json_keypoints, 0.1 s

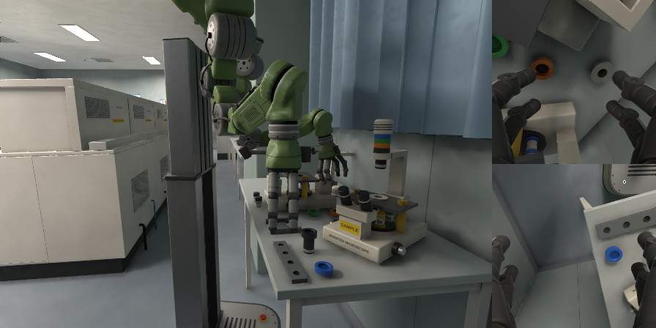R 233 -447 1006, 0 0 -100, 0 100 0, 126, tips 18 -74 147, 18 74 147, -18 74 147, -18 -74 147. L 449 135 948, 27 1 -96, 71 68 21, 78, tips 18 47 147, 18 -47 147, -18 -45 146, -18 46 147. Base. Camera 231 -964 1195, -14 98 -17, 99 14 -2
{"right": {"points": [232.8, -446.7, 1126.2, 232.6, -519.6, 1006.2, 232.6, -373.5, 1006.3], "thumb": [18.4, -73.8, 146.7], "index": [18.4, 73.7, 146.7], "middle": [-18.4, 73.7, 146.7], "ring": [-18.4, -73.7, 146.7]}, "left": {"points": [416.7, 133.1, 1063.2, 483.1, 168.0, 957.5, 414.1, 101.8, 937.5], "thumb": [18.3, 46.9, 146.8], "index": [18.4, -46.8, 146.9], "middle": [-18.4, -45.4, 146.5], "ring": [-18.4, 45.6, 146.9]}, "base": [0.0, 0.0, 0.000]}

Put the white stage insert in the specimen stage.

{"right": {"points": [232.5, -446.8, 1126.3, 232.4, -519.6, 1006.2, 232.4, -373.5, 1006.4]}, "left": {"points": [452.7, 141.9, 1020.4, 513.0, 186.8, 915.2, 473.5, 100.5, 899.7], "thumb": [18.3, 46.6, 146.8], "index": [18.4, -46.4, 147.0], "middle": [-18.4, -45.6, 146.3], "ring": [-18.4, 46.1, 146.9]}, "base": [0.1, 0.0, 0.000]}
